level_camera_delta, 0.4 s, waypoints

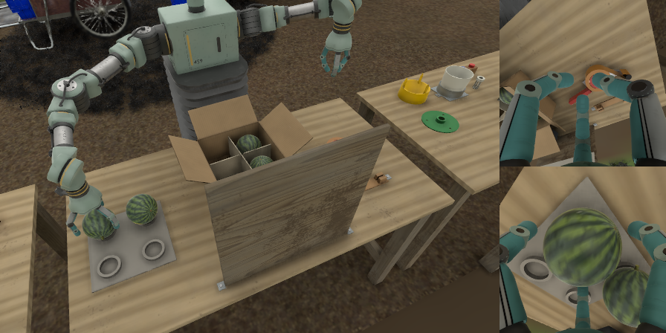R -516 842 552, -1 100 -2, 74 2 67, 120, tips 0 -68 146, 59 34 147, -58 34 147. L 306 613 1064, 0 100 0, 92 0 38, 28, tips 0 22 146, 19 -11 147, -19 -11 147. Base. Camera 921, -2 73 68, 100 2 0

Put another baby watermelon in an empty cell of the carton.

R500502500500501500490t500507500i496498500m504498500 L500500500t500501500i500499499m500500500 B500500500
